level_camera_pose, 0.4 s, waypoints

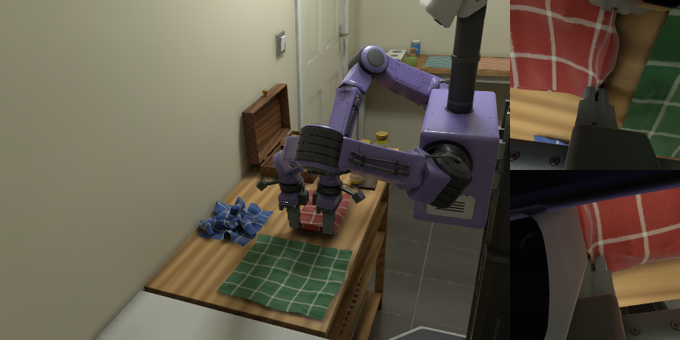R 160 808 1207, -2 100 1, 41 0 91, 3. L 65 809 1249, 5 100 7, -41 8 -91, 3. Base. Camera 1642, -3 45 89, 100 7 0
R540702552498600501541500591003 L516702562505600507459508409003 B500500500

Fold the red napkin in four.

R540702552498600501541500591000 L516702562505600507459508409004
